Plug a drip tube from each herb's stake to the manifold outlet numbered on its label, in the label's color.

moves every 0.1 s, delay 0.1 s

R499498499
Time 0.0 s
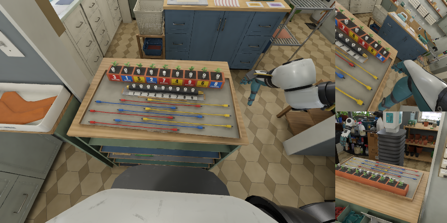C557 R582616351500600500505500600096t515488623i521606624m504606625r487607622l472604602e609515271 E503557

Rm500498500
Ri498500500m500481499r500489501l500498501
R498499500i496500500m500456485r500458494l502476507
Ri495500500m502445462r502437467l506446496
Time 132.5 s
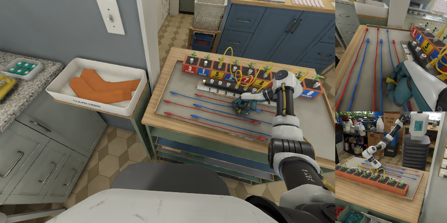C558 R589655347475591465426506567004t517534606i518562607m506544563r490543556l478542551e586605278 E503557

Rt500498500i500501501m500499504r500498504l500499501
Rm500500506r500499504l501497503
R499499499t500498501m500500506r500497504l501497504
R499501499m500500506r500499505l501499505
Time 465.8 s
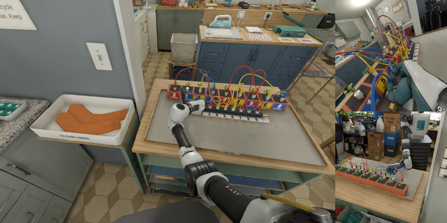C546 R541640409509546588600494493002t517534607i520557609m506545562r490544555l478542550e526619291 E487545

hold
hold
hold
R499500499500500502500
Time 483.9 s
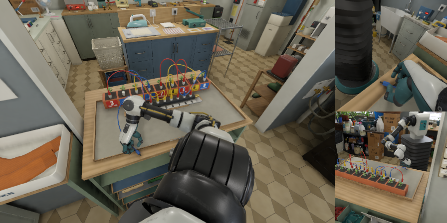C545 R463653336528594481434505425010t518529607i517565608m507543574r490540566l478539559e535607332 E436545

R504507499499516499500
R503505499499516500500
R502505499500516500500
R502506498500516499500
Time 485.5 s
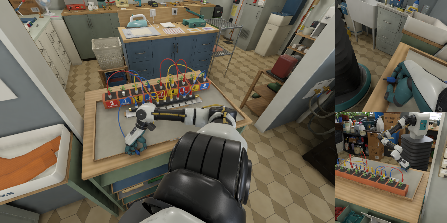C545 R464661336519594470409505459010t518529607i517565608m507543574r490540565l478539559e548596334 E436545

Ri500495500
Rt500498499i500499499
Rt500501498i500496498m500500499r500500499l501500499
Rt500505497i501493497m500500497r500500497l501500497
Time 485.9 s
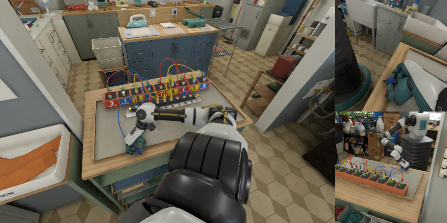C545 R464661336519594470409505459004t517533607i518560609m507543574r490540565l478539559e548596334 E436545

Rt501507497i502492497
R500500500m500500497r500500497
R501495500t501507497i501493497m500500497r500500497l501500498
R501490501m500500497l501500498
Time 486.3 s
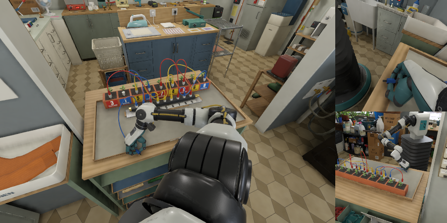C545 R464661335519593470409505459002t518533606i519558608m507543571r490540563l479540557e548597334 E436545

R500488506m500500497r500500497l500500498
R499490511t500507497m500500497r500501497l500500498
R498494514
R498498514i501493497m500500497r500501498l500501498
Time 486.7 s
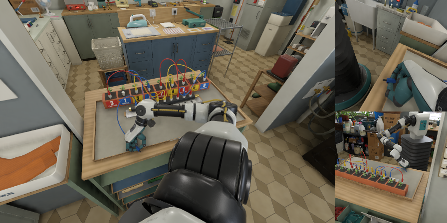C545 R464657338519593470409505459002t518534606i518558608m507543567r490540559l479540554e548592337 E436545

R498502509
R499504504
R500503501m500501499r500501499l500501499
hold
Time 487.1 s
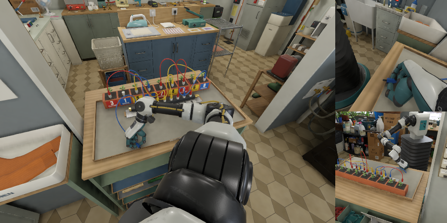C545 R464658342519593469409505459002t518534606i518558608m507543564r490541557l478541552e545595336 E436545

hold
Ri501492496m500501499r499501499l500501499
Rt500506497i501494497m500500501r499501500l501500500
Rt500502499i501499499m500499505r500498503l501499503
Rt500498500i500504499m500498508r500498505l501497505
Rt499497500i499506500m500500506r500499508l500499504
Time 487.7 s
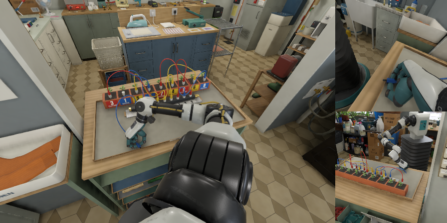C545 R464658343520593470409506459002t518534606i518558608m507544565r490542557l479541552e545595336 E436545

Rt499496501i499505500m499500506r500500506l500499502
Rt499498500r500500504l500500502
Rt500499500i500501500r500500502
R500498498m500500501l500500502
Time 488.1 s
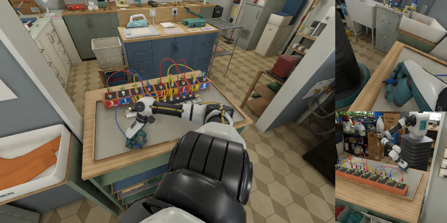C545 R464658343520593470409506459009t517530607i518564608m506543573r490540565l478539557e545595336 E436545

R500500497i500499500
R500502497l501500502
R500502498
hold
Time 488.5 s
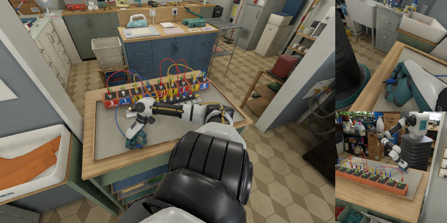C545 R464659342519593470409505459009t517530606i518564608m506543574r490541566l478539558e545596335 E436545

hold
hold
Rt500505500i500495500
hold
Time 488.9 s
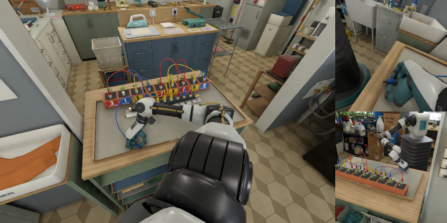C545 R464659342519593470409505459008t517530606i518563607m506543574r490540566l479539560e545596335 E436545

hold
Rt501503498i501496498
Rt501511493i502489493m500500498r500500497l500500498
Rt503519488i504482488m500500497
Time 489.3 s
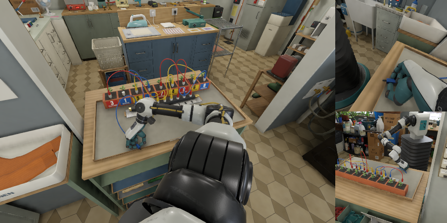C545 R464659342519593470409505459004t517534607i518561608m506543574r490540566l479539560e546596336 E436545

R500498499t502514492i503487493m500500497r500500497l501500497
R499495499t501510496i502491497m500500497r500500497
R499491499t500507497i500493498m500500497r500500497l501501498
R500489499m500500497r500500497l500500498
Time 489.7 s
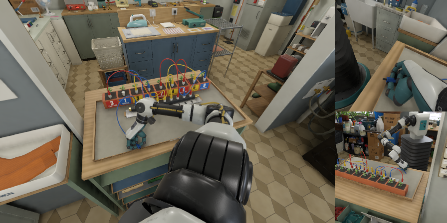C545 R464659342520593470409505459000t518536605i522558606m506543570r490540563l479539557e546595336 E436545

R500489499m500500497r500500497l500500498
R500488499t502510495i501491497m500500497l500500498
R500486499m500500497r500501497l500501498
R499487499
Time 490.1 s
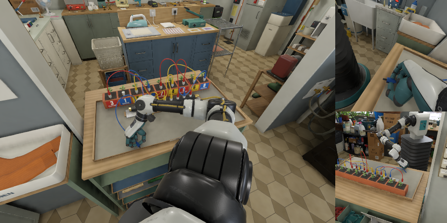C545 R464654342520593470409506459000t518535606i519558607m506543566r490540559l479540554e547590338 E436545

R499489499m500501498l500501498
hold
R500497499m500501499r500501499
hold
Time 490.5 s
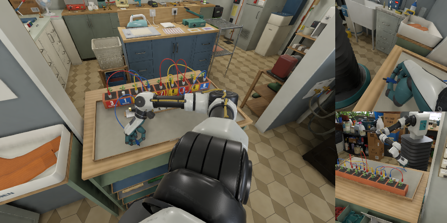C545 R464650342520593470409506459001t518535606i519558607m506544564r490541557l478541552e547584341 E436545

hold
Rm500501499r499501499l500501499
R499500499
Re499507494
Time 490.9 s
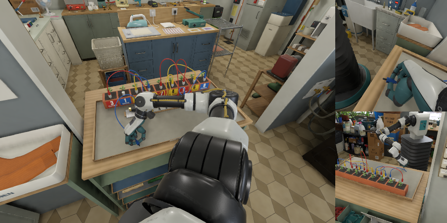C545 R464650342520593470409506459001t518535606i519558607m506545563r490542556l478542551e547584341 E436545

Re498509490
R500498500e497508487
Re495508486
Re494506486
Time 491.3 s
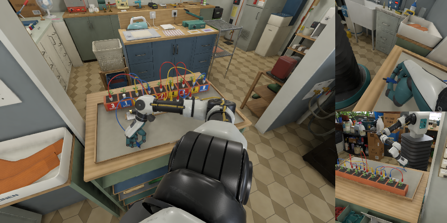C545 R463656343519593469409505459002t518535606i519558607m506545562r490543556l478542551e546592338 E436545

Re494504487
R499499499e494501489
Re495500491
Re496499494
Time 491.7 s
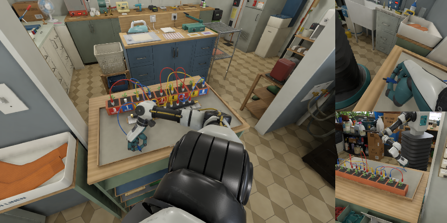C545 R462664343519593469409505459002t518535606i519558607m506545562r490543556l478542551e542602333 E436545

R500499499
hold
hold
hold
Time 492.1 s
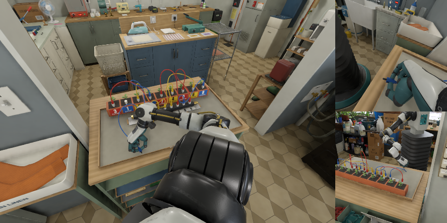C545 R462666343520593469409505459002t518535606i519558607m506545562r490543556l478542551e541604331 E436545

hold
R496485507506502501500
R492473515512504502500
R489472524518506503500
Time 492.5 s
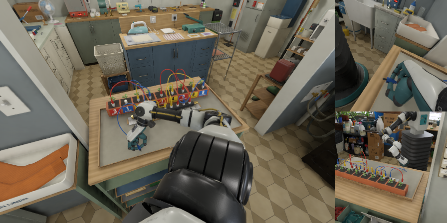C545 R461662346518595475408507461002t518535606i519558607m506545562r490543556l478542551e543601333 E436545

R486478530523507505500
R485481532526508505500t501511494i502490495
R485483530526508505500t501514492i502488493
R485485528526508506500t502516491i503486492
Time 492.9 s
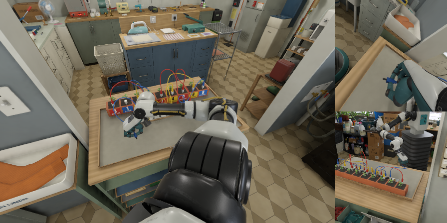C545 R456654358512599503405512472001t518535606i519558607m506545562r490543556l478542551e547590338 E436545

R486486528527509506500t502518489i503485491
R487487527527509505500t503520487i504483489
R487488527527509505500t503522486i504481488
R487489528527509505500t503521486
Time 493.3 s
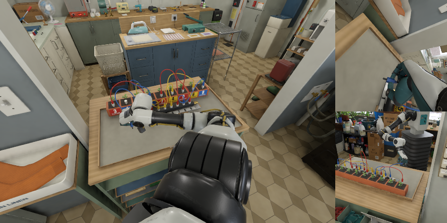C545 R449647374506590544401510492001t518536606i519558607m506545562r490543556l478542551e546600332 E436545

R487490528527509505500
R487490529527509505500
R486491529527509504500
R486492530526509504500
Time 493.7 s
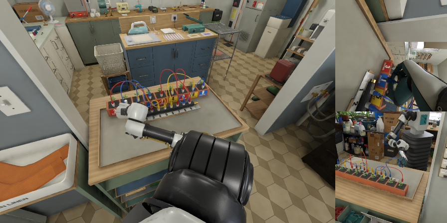C545 R444641388507567574400502508000t518536606i519557607m506545562r490543556l478542551e535619318 E436545

R486494532526508504500
R486496532522507504500
R487499532518506503500
R487500532515504502500
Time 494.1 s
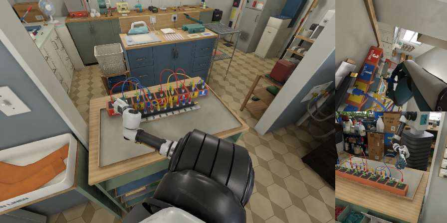C545 R438638403514539591402491518000t518536606i519557607m506545562r490543556l478542551e522626312 E436545

R487501534509502501500
R487502535
R490501531
R492501524
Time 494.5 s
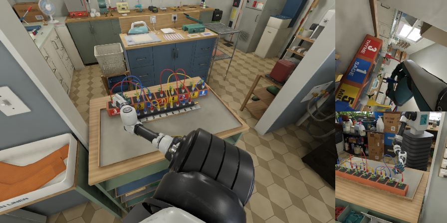C545 R433639417516529594403488520000t518536606i519557607m506545562r490543556l478542550e510623317 E436545

R495501516
R497500510t502517489i503485491
R498499505t502513493i502488494m500500499r500501499l500500499
Rt501509495i501492496
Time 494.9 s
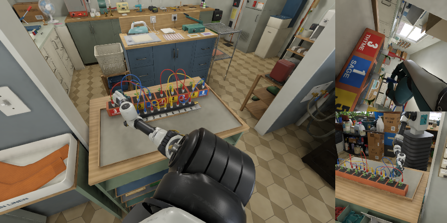C545 R431640425516529594403488520000t518536606i519558607m506545562r490543556l478542550e504619322 E436545

hold
Rm500500501l501500501
hold
hold
R501497498
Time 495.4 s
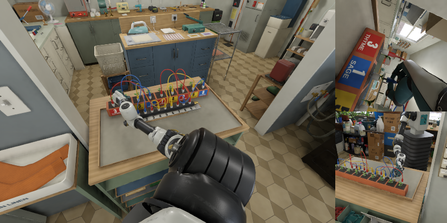C545 R430640426516529594403488520001t518535606i518558607m506545562r490543555l478542550e503618322 E436545

R502496497
hold
hold
hold
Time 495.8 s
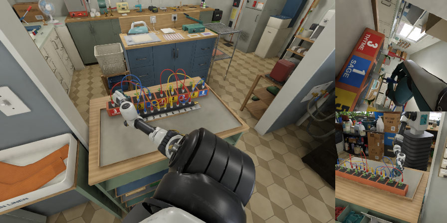C545 R431640426516529594403488520001t518535606i518558607m506545562r490543555l478542550e504619322 E436545

R500500499501500501500
R500502500
R501502500500500501500
R501501500500500502500
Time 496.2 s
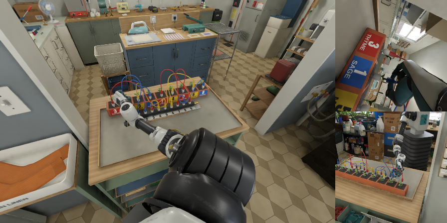C545 R431641426516528595403487520001t518535606i518558607m506545562r490543555l478542550e504618322 E436545

R501502499
R500501498
R500501498
R500501498
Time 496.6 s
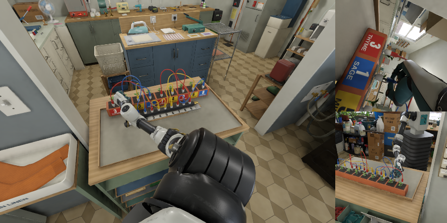C545 R431643426515528595403485520001t518535606i518558607m506545562r490543555l478542550e504618323 E436545

R501502498
R501503498
Rt502511494i502490495r500500501
Rt502513493i502488494
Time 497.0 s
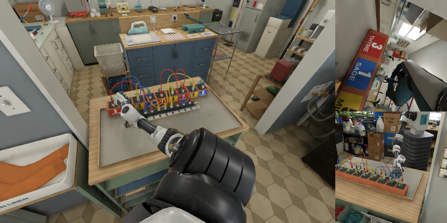C545 R431644427515528595403485520001t517536606i518558607m506545562r490543555l478542550e503618324 E436545

Rt503515491i503486492
Rt503517490i503484491
Rt504520487i504482488
R501503498t504521487i504481488
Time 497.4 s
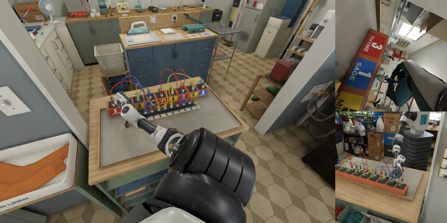C545 R431644427515528595403485520001t517536606i519558607m506545562r490543556l478542551e503618324 E436545

R501506498t504522487
R501507498
R501507498
hold
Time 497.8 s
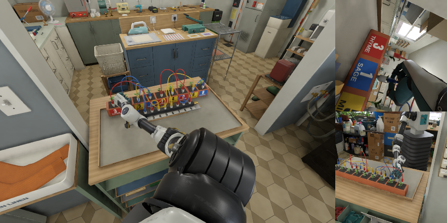C545 R431645427515528595403485520000t516537605i519558607m506545562r490543556l478542551e503617324 E436545

hold
hold
hold
R501502498t503511494i502489494
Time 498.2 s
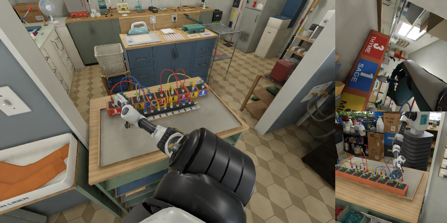C545 R431646427515528595403485520000t515537605i519558607m506545562r490543556l478542551e503617325 E436545

R501500498t501500500i500499500
R501499498t500498500i500502500
R501497498t500497501i500502500
R501493498
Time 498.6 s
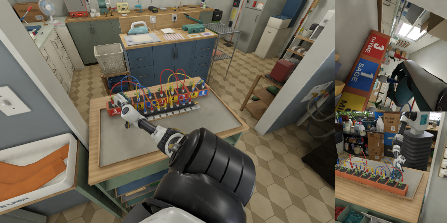C545 R431646427515529595403485520003t515535606i518560607m506545562r490543556l478542551e503617324 E436545

R500489498t500498500
R499488498t500500499
R499488497
Ri500501500m500500501r500499501l500500501
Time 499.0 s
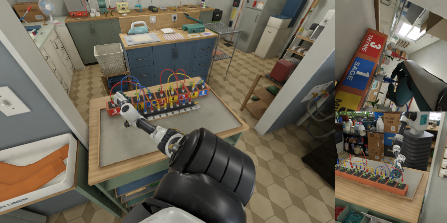C545 R430643426515529595403486520005t515533606i518561607m506545562r490543556l478542551e503618323 E436545

R501496498t501499500m500499505r500498503l500498504
Rt502498501m500498507r500497504l500499503
Rm500498508r500498506l501498505
Rt501504501i500496501m500500507r500499507l501498506
